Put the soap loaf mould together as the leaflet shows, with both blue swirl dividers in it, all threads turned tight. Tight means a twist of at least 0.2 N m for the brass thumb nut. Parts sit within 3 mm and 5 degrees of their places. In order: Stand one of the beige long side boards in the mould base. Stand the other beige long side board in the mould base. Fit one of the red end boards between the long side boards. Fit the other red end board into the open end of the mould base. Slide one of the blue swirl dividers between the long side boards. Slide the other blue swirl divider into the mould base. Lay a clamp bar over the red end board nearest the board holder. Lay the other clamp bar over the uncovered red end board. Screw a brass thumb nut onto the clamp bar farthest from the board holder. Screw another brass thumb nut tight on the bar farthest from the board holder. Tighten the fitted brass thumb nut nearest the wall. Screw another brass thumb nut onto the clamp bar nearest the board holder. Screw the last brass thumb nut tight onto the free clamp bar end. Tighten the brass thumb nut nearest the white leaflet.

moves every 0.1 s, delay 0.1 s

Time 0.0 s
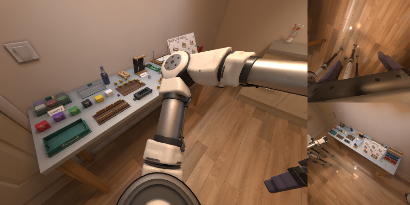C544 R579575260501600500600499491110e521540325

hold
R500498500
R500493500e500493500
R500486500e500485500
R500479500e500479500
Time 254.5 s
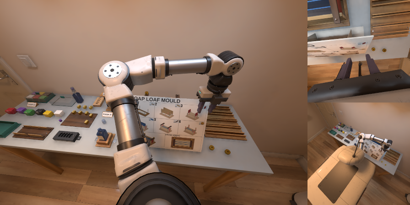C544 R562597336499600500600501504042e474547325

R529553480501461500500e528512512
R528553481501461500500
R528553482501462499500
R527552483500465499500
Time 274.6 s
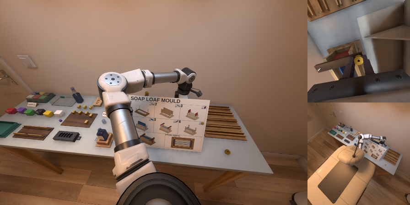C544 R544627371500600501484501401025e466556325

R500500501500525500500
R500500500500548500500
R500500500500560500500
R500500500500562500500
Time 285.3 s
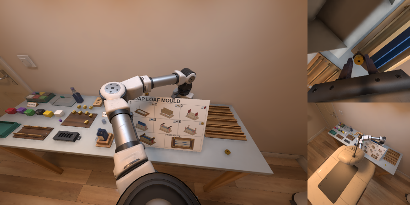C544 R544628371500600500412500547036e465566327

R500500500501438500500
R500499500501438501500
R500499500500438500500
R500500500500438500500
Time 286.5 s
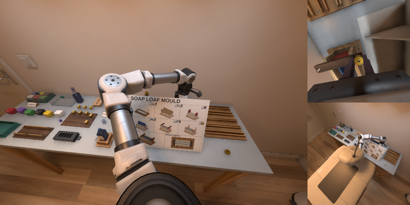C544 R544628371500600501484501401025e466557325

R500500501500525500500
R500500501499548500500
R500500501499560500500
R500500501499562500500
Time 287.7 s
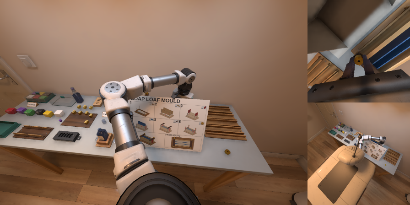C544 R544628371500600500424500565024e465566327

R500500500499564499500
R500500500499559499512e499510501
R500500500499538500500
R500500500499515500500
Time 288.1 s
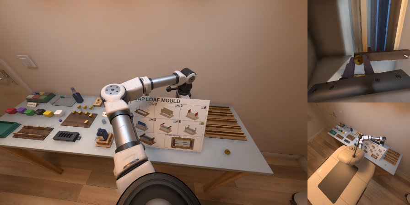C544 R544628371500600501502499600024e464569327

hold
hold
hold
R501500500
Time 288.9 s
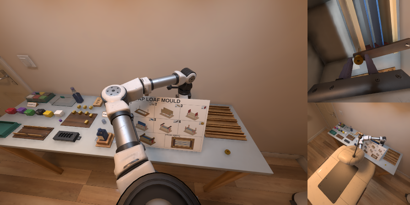C544 R544628372500600500516500599036e465570327

R500501500500450500500
R499501500501439500500
R499500500501438500500
R500499500500438500500
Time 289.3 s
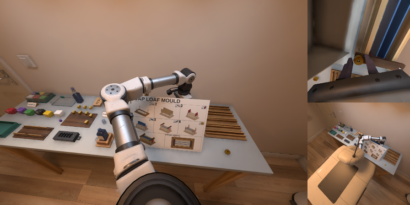C544 R544628372500600500451500587036e465568327

R500500500500438500500
R500500500500438501500e501495500
R500500500500437501500
R500500500500437500500
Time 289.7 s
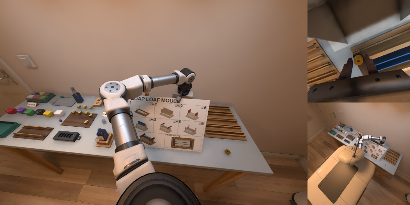C544 R544628372500600500401500516036e465565327

R500500500501438500500
R500500500500438501500
R500500500500438501500
R500500500500438500500
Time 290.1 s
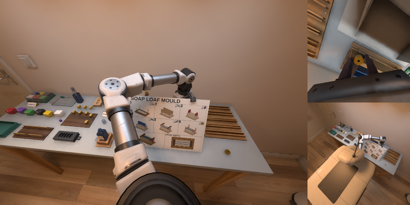C544 R544628372500600500426500432036e465562326

R500499500500442500464
R500499500500462500500
hold
hold
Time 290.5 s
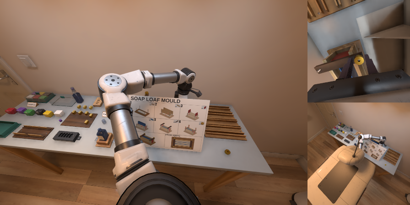C544 R544628372501600500484500401028e466557325

R500501501500500500500
hold
R500501501500504500500
R500501501500525500500
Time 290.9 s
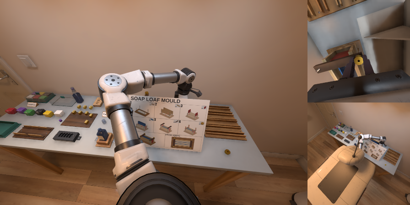C544 R544628372501600500484500401024e466557326

R500501501500548500500
R500501501500560500500
R500501500500563499500e496516502
R500501500500563499500
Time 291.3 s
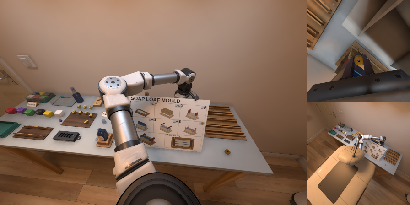C544 R544628372500600500427500432024e466560326

R500501500500563499500
R500501500500563499500
R500501500499563499500
R500501500499562499500
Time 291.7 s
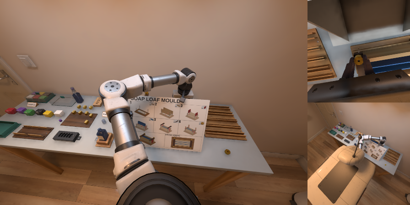C544 R544628372500600500401500515024e465564327

R500501500499562499500
R500501500499562499500
R500501500499562499500
R500501500499562499500
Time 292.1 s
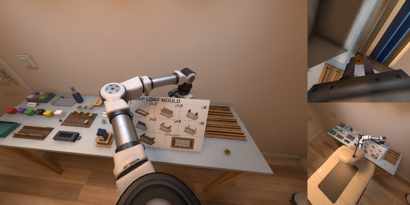C544 R544628372500600500441500581024e464568327

R500501500499558499500
R500501500499537499500
R500501500499515500500
hold
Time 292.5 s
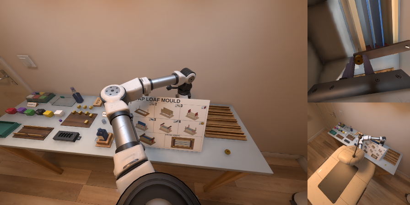C544 R544628372501600500514499599024e464570327

hold
R500501500499500500512
hold
hold
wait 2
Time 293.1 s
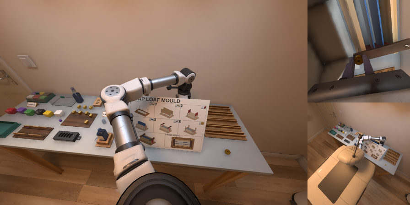C544 R544628372501600500515500599025e464570327

hold
hold
hold
R501487500500500500506
R504473500
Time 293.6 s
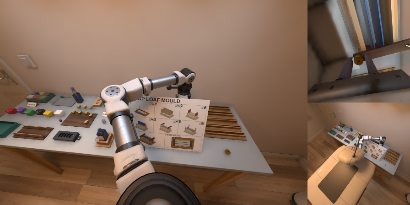C544 R544628371501600500515500599036e464570327

R514462498
R526457497
R536454495500504500500
R540453494500508500500
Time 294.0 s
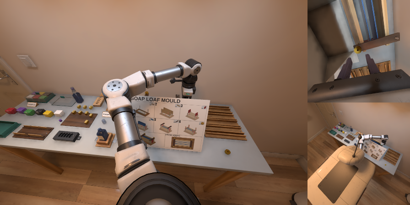C544 R549614371501600500515500599042e469563328

R541454493500510500500
R542456491500511500500
R540462486500511500500
R537471482501510500500
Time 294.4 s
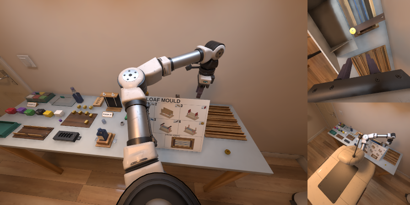C544 R566594368501600500528500596042e485554331

R532483477501510500500
R529495473500510500500
R524509471500509500500
R521522471500509500500
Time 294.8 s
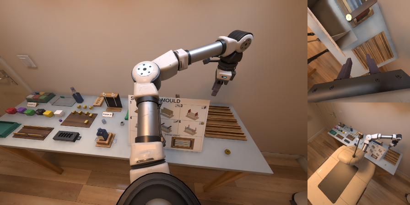C544 R580586359500600500542500591042e497549331

R519534468500511500500
R520542465500513500500
R520546463500513500500
R520547463499513500500
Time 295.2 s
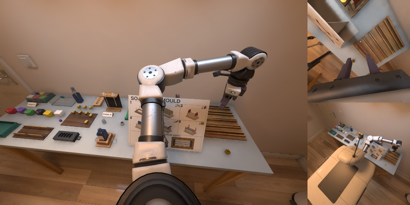C544 R589599345500600501556499583042e500554333

R520546463499513500500
R520546463500514500500e519525505
R519546463500513500500
R519546464500512500500
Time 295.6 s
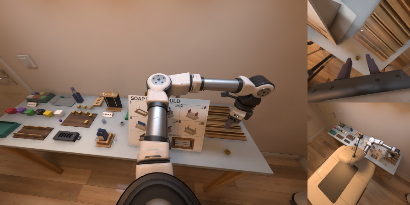C544 R596616332500600500569500573042e507564335

R518546466500511499500
R516544470500509499500
R509536481500507500500
R504527492
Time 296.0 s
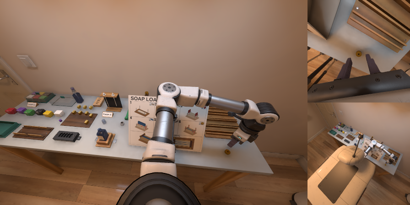C544 R605638316500600500581500559042e517573336

R501515499
hold
hold
hold
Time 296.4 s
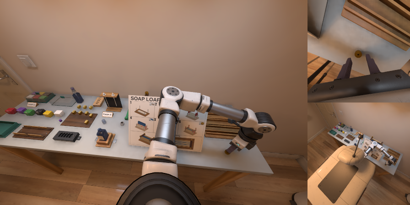C544 R606645313500600500583500556042e519577336

R499512499499501500500
R499523498
R499528498
R500524499
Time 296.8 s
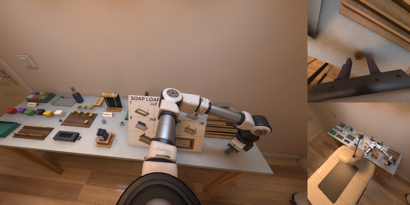C544 R606651313500600499583500556042e519579336

R500515500
hold
hold
R500499500500500500460
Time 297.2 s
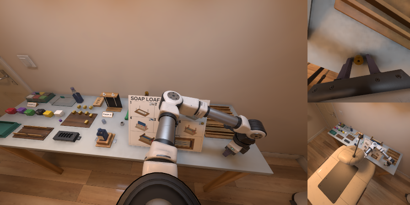C544 R606657313500600499583500556042e519583336

R500500500500500500460
R500500500500500500460
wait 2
R500500500500500500470
hold
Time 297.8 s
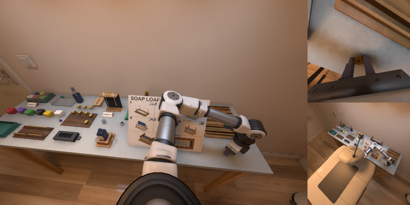C544 R606657313500600499583500556026e519583335

hold
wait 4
R500487500
R500474501500499500500
R497463510500495500500
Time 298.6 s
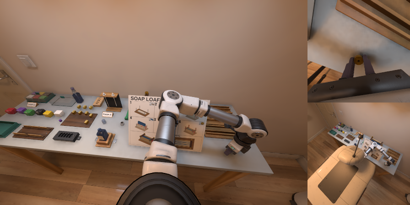C544 R606655313500600499583500556026e519582335

R493459520500491500500
R488457534500487500500
R485458542500485500500
R484458547500484500500
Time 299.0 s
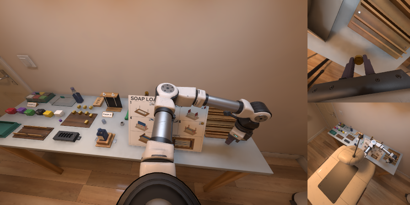C544 R602636323500600500574500567026e514573336

R483459548500483500500e480483499
R481460548501482500500e482485499
R479462547501482500500e483484498
R476464547500481500500
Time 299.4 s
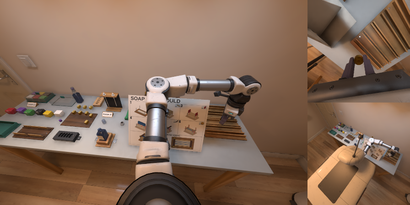C544 R596621341501600500558500582026e505566336

R471467548500481500500
R466475548500481501500
R462484549500481500500
R458494548500481500500
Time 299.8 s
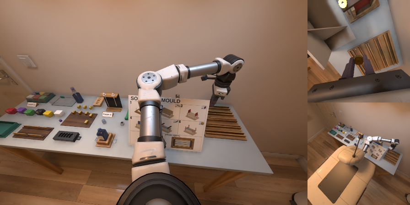C544 R582607363500600499530500595026e498560334

R456501548501481500500
R456505547501482501500
R457506547500482501500
R457506547500483500500
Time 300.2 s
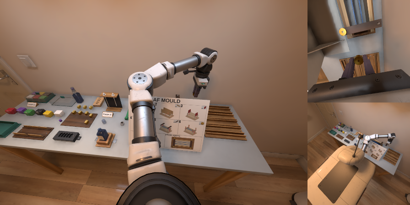C544 R564607383500600500504500600026e489560333

R457508546501484500500
R462513540501486500500
R471518532501489500500
R484523520501492500500
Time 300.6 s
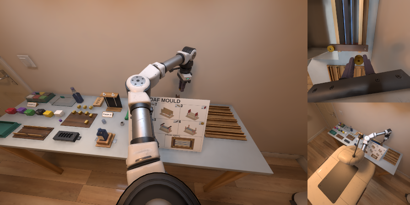C544 R547612401501600500481501598026e487563333

R493524508500495501500
R498516502
hold
hold
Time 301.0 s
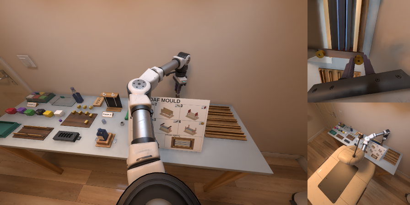C544 R544619405500600500475500597026e487567334

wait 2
R506507501
R510514503501499499500
R509515502
R504512501
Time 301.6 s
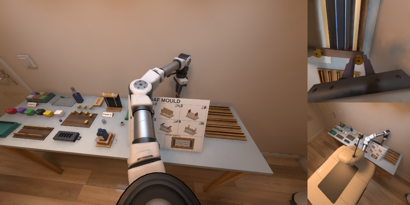C544 R546622405501600500475500597026e489569335

R501510500
R500510500
R500506500
R500502500
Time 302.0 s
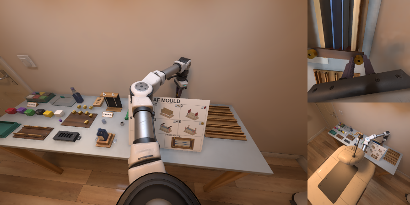C544 R547627406501600501475500597026e489571335

hold
hold
R500501500500522500500
R500501500500544500500
R500501500500554500500
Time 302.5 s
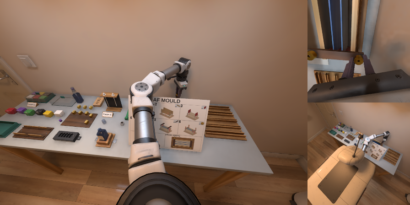C544 R547627406501600501485500599026e489571335

R500501500500555500500
R500501500500556500500
R500501500500555500500
R500501500500554500500
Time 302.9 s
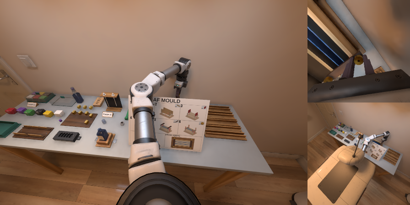C544 R547627406501600501559499580026e489572335

R500501500500555500500
R500501500500555500500
R500501500500555500500
R500501500499555500500
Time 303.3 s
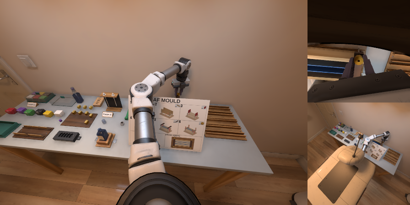C544 R547627406501600501599499515026e489572335

R501501500499551500500
R501501500500533500500
hold
hold
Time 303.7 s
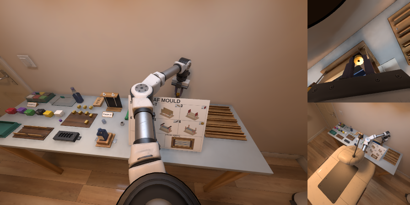C544 R547627406500600501587500450026e489573335

hold
R500501500500500500510
hold
hold
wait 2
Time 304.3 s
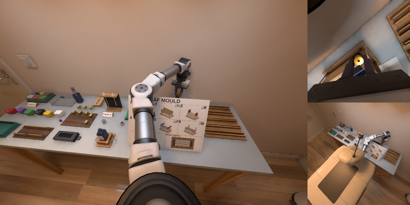C544 R547627406500600500586500449034e489573335

hold
R500499500500488500500
R500499500500467500500
R500499500501452500500
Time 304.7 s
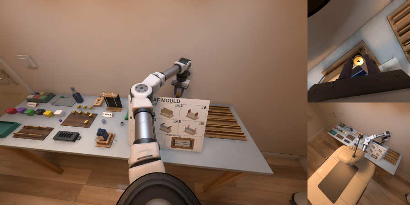C544 R547627406500600500589500454036e489573335

R500499500501446500500
R500499500500446500500
R500500500500446500500
R500500500500446500500
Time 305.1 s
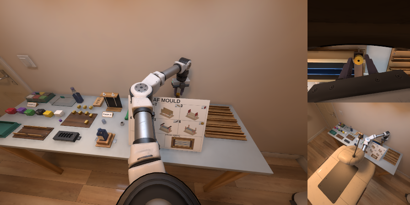C544 R547627406500600501599499515036e489572335

R500500500501445500500
R500500500501445500500
R500500500500445500500
R500500500500457500464
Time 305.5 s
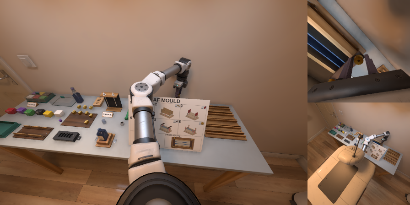C544 R547627406500600501551499586036e489571335

R500500500500478500500
hold
hold
hold
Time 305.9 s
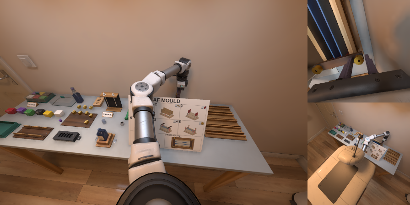C544 R547627405500600501514499599036e489571335

hold
R500500500500512500500
R500500500500533500500
R500500500500548500500
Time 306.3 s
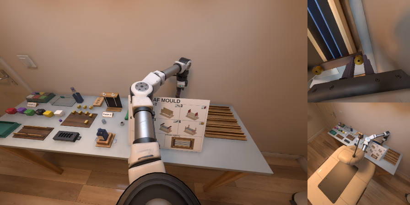C544 R547627406500600501516499599025e489571335

R500500500499554500500
R500500500499555500500
R500500500499555500500
R500500500499554500500
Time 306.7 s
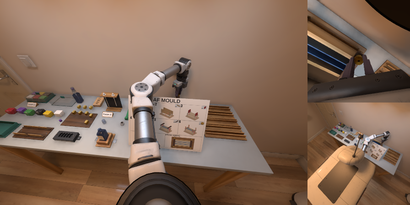C544 R547627406500600501574499567024e489572335

R500500500499554500500
R500500500499555500500
R500500500499555500500
R500500500500543501512
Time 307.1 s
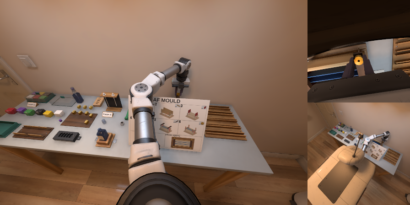C544 R547627406501600501599499485024e489572335

R500500500500522501500
hold
hold
hold
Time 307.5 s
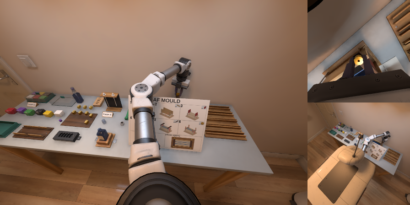C544 R547627406500600501586500448024e489573335

hold
R500500500500488500500
R500500500500467500500
R500500500500452500500
